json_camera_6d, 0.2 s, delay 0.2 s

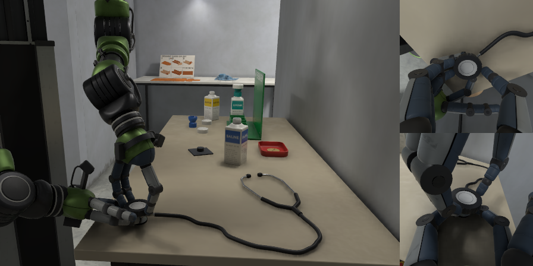R -129 162 658, 96 21 19, 20 -4 -98, 62, tips 0 -22 147, 12 104 128, -12 11 143. L -129 140 656, -2 97 25, 79 17 -59, 49, tips 0 37 145, 12 -30 147, -12 -28 147. Base. Camera 344, 1 -97 -25
{"right": {"position": [-0.129, 0.162, 0.658], "rotation": [0.203, -0.976, 0.079, 0.205, -0.036, -0.978], "gripper": 0.062, "thumb": [0.000, -0.022, 0.147], "index": [0.012, 0.104, 0.128], "middle": [-0.012, 0.011, 0.143]}, "left": {"position": [-0.129, 0.140, 0.656], "rotation": [0.618, -0.187, 0.764, 0.786, 0.169, -0.594], "gripper": 0.049, "thumb": [0.000, 0.037, 0.145], "index": [0.012, -0.030, 0.147], "middle": [-0.012, -0.028, 0.147]}, "base": [0.000, 0.000, 0.000]}

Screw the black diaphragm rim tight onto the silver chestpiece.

{"right": {"position": [-0.130, 0.162, 0.660], "rotation": [0.206, -0.976, 0.076, 0.206, -0.033, -0.978], "gripper": 0.047, "thumb": [0.000, -0.012, 0.144], "index": [0.012, 0.103, 0.128], "middle": [-0.012, -0.009, 0.132]}, "left": {"position": [-0.129, 0.140, 0.654], "rotation": [0.614, -0.185, 0.767, 0.789, 0.165, -0.592], "gripper": 0.066, "thumb": [0.000, 0.042, 0.145], "index": [0.012, -0.042, 0.147], "middle": [-0.012, -0.041, 0.147]}, "base": [0.000, 0.000, 0.000]}
